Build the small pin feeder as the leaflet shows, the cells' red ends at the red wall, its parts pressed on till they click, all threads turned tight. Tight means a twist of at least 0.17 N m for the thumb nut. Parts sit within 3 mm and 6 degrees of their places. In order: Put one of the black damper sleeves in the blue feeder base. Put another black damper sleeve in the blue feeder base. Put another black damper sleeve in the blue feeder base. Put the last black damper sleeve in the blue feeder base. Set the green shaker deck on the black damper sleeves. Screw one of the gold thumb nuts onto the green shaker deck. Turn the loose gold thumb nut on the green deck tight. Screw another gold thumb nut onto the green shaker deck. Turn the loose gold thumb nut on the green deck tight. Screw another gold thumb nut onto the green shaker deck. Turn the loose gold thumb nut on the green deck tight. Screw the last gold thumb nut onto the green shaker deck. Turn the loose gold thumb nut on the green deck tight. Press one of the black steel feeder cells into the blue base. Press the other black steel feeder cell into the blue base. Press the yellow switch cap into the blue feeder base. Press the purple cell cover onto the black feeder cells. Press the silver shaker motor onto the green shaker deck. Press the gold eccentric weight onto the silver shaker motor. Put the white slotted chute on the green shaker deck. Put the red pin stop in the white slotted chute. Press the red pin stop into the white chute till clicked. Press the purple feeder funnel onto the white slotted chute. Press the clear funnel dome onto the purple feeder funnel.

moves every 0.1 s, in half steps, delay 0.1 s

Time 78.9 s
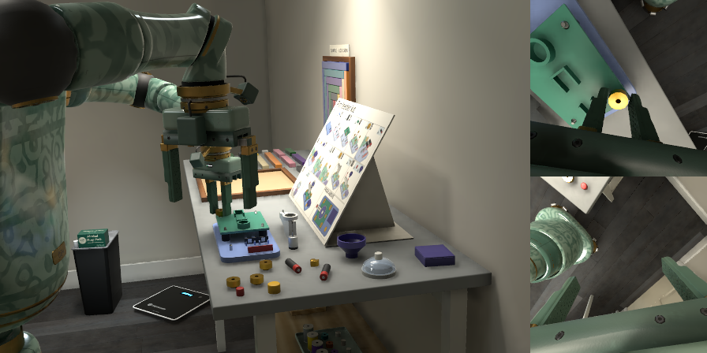C512 R481545441500600500590500456110e452492375 L469586563500600500408500540028e419516614

L500500500500382500500
L498498501500382500500
L500498500500382500500
L500498500499382498500
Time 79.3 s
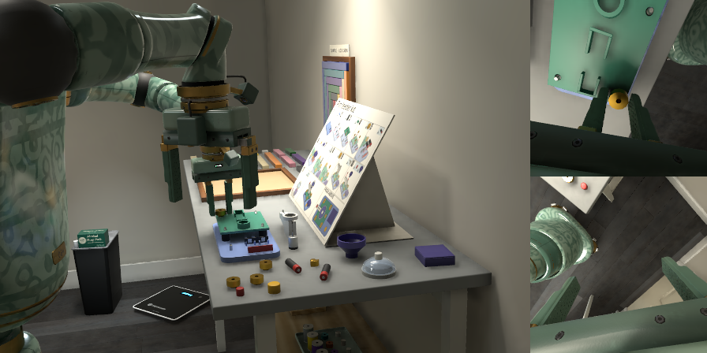C512 R481545441500600500590500456110e452492375 L469586563500600500412500453028e419515614

L499498498499382498500
L497498499500382500500e504490500
L498500501500382500500
L500500500500380500500
